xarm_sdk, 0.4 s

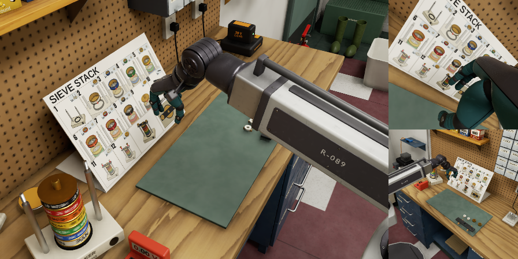R 678 -31 207, -1 -8 -100, 100 -5 -1, 49, tips 15 16 122, 24 80 123, 6 80 123, -9 31 78, -18 32 70. Base. Camera 166 541 794, 46 -62 -64, -80 -60 0
arm.set_servo_cartesian([678.5, -30.7, 207.4, -179.6, 4.4, 87.0])
arm.set_gripper_position(449)
arm.move_thumb(14.6, 15.6, 121.8)
arm.move_index(24.0, 79.7, 122.8)
arm.move_middle(6.2, 79.9, 122.8)
arm.move_ring(-8.9, 31.4, 78.1)
arm.move_little(-18.2, 32.4, 70.2)
base.move(0.0, 0.0, 0.0)

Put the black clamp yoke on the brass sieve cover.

arm.set_servo_cartesian([658.2, -127.1, 172.2, -179.7, 3.5, 89.4])
arm.set_gripper_position(452)
arm.move_thumb(14.6, 15.4, 121.8)
arm.move_index(23.9, 79.9, 122.8)
arm.move_middle(6.2, 80.0, 122.7)
arm.move_ring(-9.1, 31.0, 77.1)
arm.move_little(-17.7, 32.7, 70.8)
